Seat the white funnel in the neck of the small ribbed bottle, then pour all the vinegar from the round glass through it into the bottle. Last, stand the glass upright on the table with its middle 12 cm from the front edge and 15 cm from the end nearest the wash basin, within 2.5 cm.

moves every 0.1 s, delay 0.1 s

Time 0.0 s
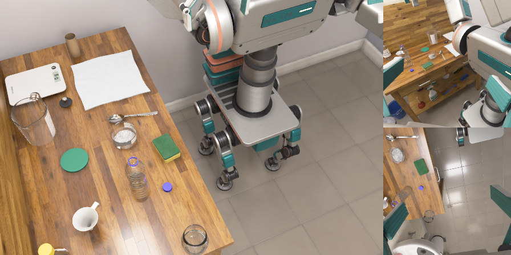C554 R517658449500600500592500539144e468639501 L627671474405531510520532593144e707724504

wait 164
R496504499500498501500
R490508498500496502500
R479517495500492505500
R469525492499488507500
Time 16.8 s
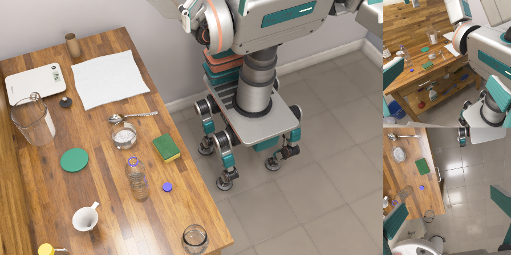C554 R514661448498600500591502542144e467640501 L628671474405531510520532593144e707724504

R459533488499483509500
R453537486499480510500
R450540483499479511500
R449540482499478512500
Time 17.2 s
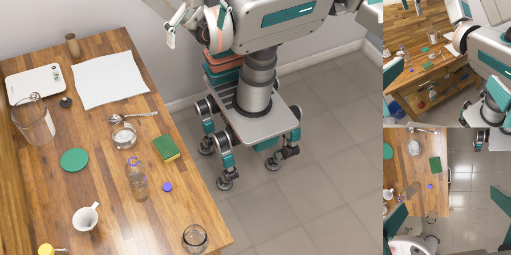C554 R500672444488599497580511559144e458645503 L627671474405531510520532593144e707724504

R450539480499478512500e473522502
R450538478499478512500e474523501
R451537477499478512500e475523500
R452536475499478513462e477523500
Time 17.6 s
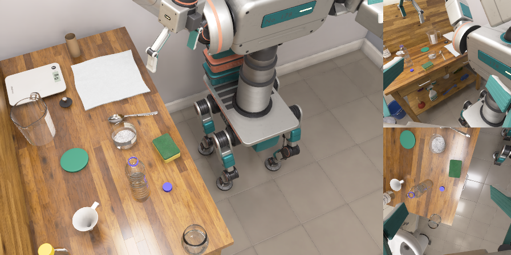C554 R483685438477597492560521577144e449653503 L627671474405531510520532593144e707724504

R454535475499478513500
R455534473499479513500
R457534472499479512500
R458533471499479512500
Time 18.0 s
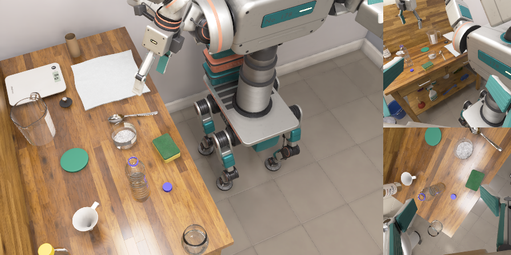C554 R468696429466593484537528589106e442661504 L627671474405531510520532593144e707724504

R459532470499478512500
R461531469498478512500
R463531468498478512500
R464531468498478512500e482531500
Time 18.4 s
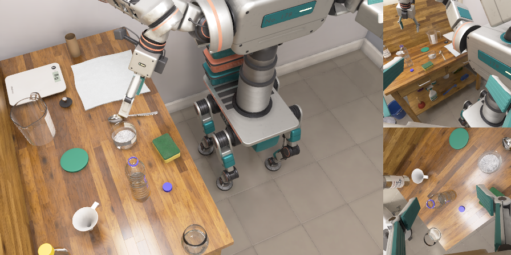C554 R455707420460588474510532594106e435670504 L628671474405531510520532593144e707724504

R466530468499478513500e483531500
R467530467499478513500
R469530467499478513500
R471530467498479512500
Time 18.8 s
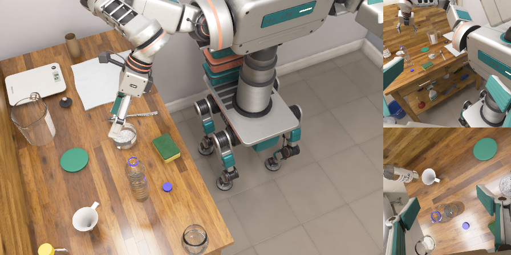C554 R444717409456582463482532593106e430679504 L627671474405531510520532593144e707724504

R473530467498479512500
R475530467498479512500
R477530467499478512500
R478530467498478512500
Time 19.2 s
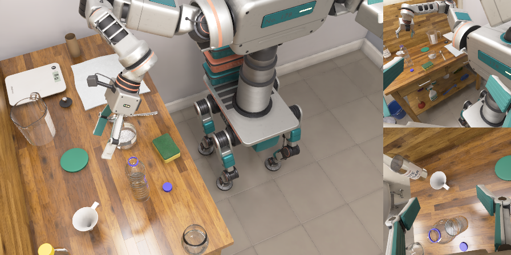C554 R436727398456576452456528585106e427687505 L627671474405531510520532593144e707724504

R480531468498478512500
R481532468498478512500
R483532469499478512500
R484533470499478512500
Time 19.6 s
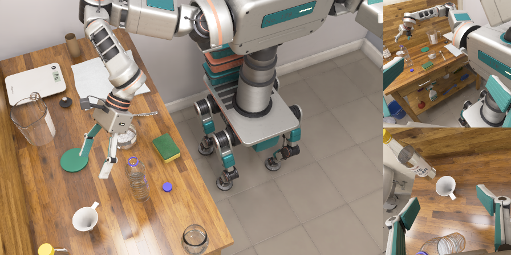C554 R430737388460570441433522571106e425692505 L627671474405531510520532593144e707724504

R486534471498479511500
R487536472498479511500
R489537472498478511500
R490538474499478512500
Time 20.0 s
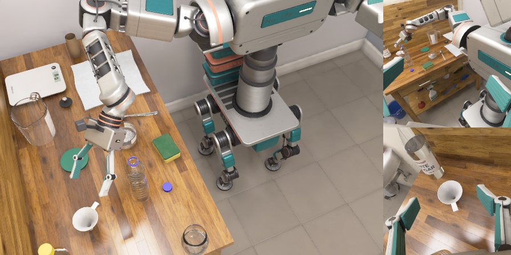C554 R426748379467564431415512552106e424696504 L627671474405531510520532593144e707724504

R492537477499480511500
R493533481499482510500
R495526486499486507500
R496519490499490505500
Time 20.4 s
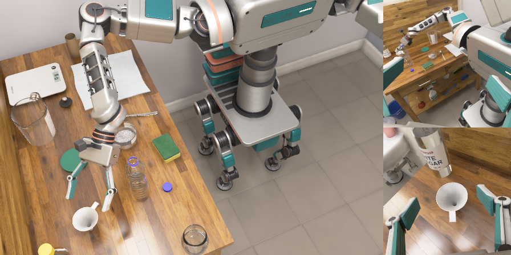C554 R424760372476561424405502532106e424699501 L627671474405531510520532593144e707724504

hold
hold
hold
hold
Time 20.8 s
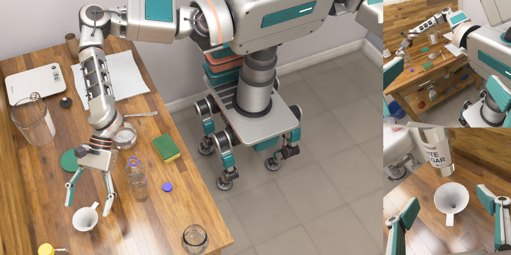C554 R423762370478560423404500528106e424700501 L627671474405531510520532593144e707724504

hold
hold
hold
hold
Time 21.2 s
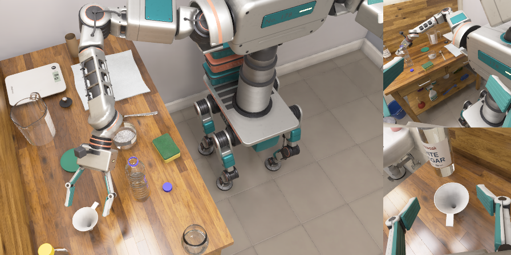C554 R423762370478560423404500528106e424700501 L627671474405531510520532593144e707724504

hold
hold
hold
hold
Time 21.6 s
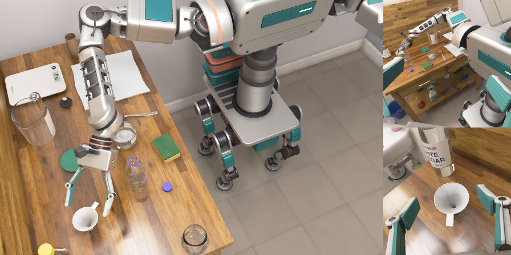C554 R423762370478560423404500528106e424700501 L627671474405531510520532593144e707724504

hold
hold
hold
hold
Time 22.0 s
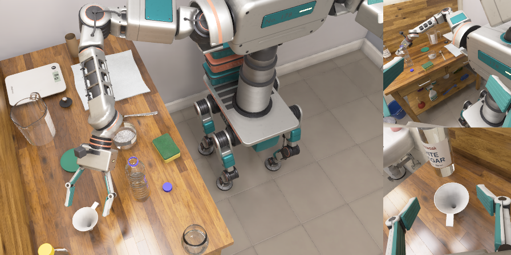C554 R423762370478560423404500528106e424700501 L627671474405531510520532593144e707724504

hold
hold
hold
hold
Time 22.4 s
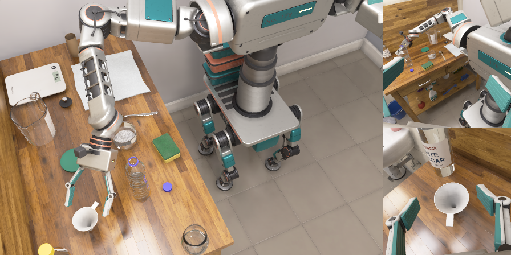C554 R423762370478560423404500528106e424700501 L627671474405531510520532593144e707724504

hold
hold
hold
hold
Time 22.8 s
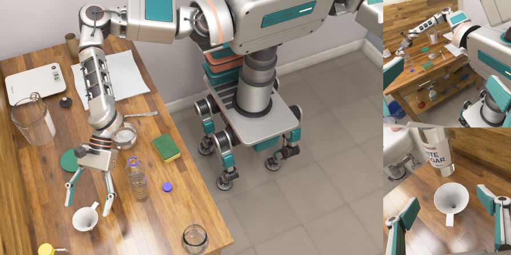C554 R423762370478560423404500528106e424700501 L627671474405531510520532593144e707724504

hold
hold
hold
hold
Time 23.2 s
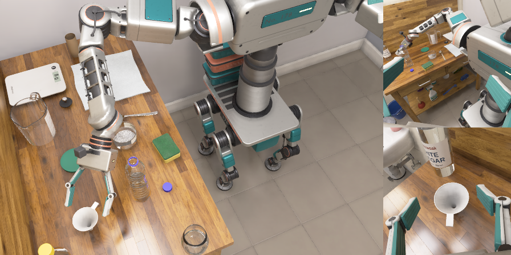C554 R423762370478560423404500528106e424700501 L627671474405531510520532593144e707724504

hold
hold
hold
hold
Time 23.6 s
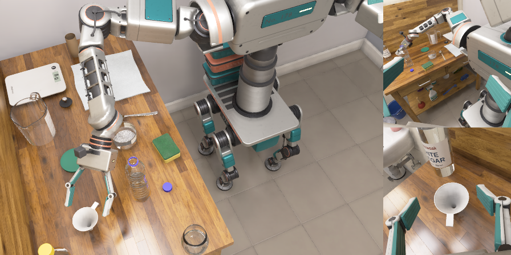C554 R423762370478560423404500528106e424700501 L627671474405531510520532593144e707724504

hold
R498505497
R496510493
R493519488
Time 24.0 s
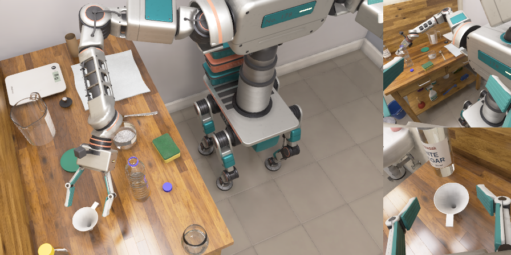C554 R423763370478560423404500528106e424701500 L628671474405531510520532593144e707724504

R492524485
R493523486
R495518490499500500500
R498511494
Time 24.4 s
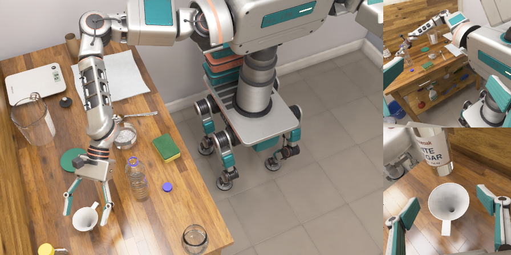C554 R420770365478560423404500528106e425704495 L627671474405531510520532593144e707724504

hold
hold
R500500500500500500461
R500500500
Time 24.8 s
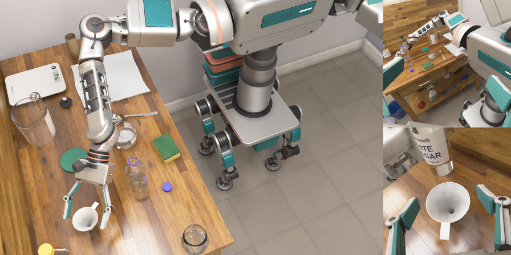C554 R420772365478559423404500528106e425705494 L627671474405531510520532593144e707724504

hold
hold
hold
hold
